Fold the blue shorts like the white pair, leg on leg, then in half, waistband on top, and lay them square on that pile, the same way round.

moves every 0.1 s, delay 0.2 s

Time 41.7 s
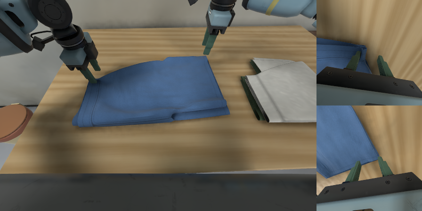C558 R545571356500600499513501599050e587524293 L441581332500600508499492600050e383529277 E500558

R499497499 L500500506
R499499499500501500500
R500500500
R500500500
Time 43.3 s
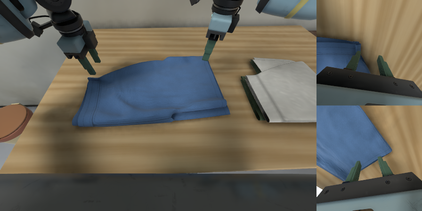C558 R542569343500600501536499593050e596522289 L442575336500600507506493600050e387527280 E500558

R494499480499511500500 L507494502500510500500
R493499479500511500503 L509494503499512500500e507496504
R492498479500511500500 L510495503499513501500e509494505
R491499479500511500500 L511495503500513501500
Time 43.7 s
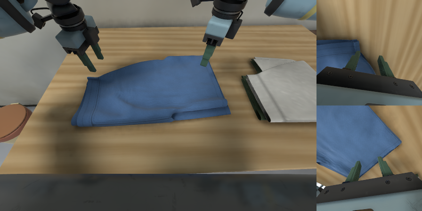C558 R540567334500600500551500586050e600519286 L445572337501600506521494598053e389526281 E500558

R490500479499511500500 L512495503500514500500
R489499480499512501500 L514494504499514500500
R489499480500512501500 L515495504499515501500
R488499480500512500500 L517496503500516501503
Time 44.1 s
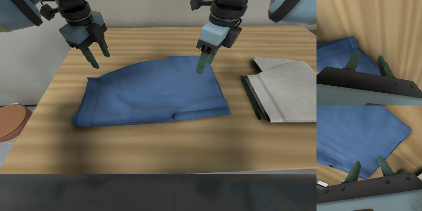C558 R536567325500600500565500576053e602518285 L450569338501600505541494591053e393524283 E500558

R487500480500512500500 L518497503500515500500
R485500480500512500500 L519497504499516500500
R485500481499512500500e493491501 L521497505499516501500
R485500482499512500500 L522497505499516501500
